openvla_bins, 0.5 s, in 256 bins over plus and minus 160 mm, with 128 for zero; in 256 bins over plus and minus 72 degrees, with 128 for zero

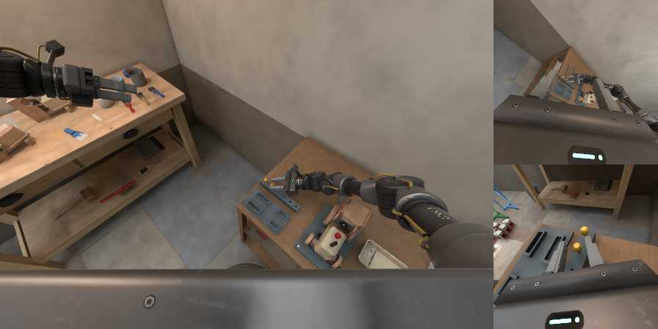R 130 96 883, -84 11 53, 25 -79 56, 34. L -317 -190 485, 75 -7 66, 66 0 -75, 70. Base. Head 0 55. Camera 1622, 0 -57 -82

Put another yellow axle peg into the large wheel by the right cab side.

128 128 127 128 128 128 17 128 128 128 128 128 128 162 128 128 128 128 128
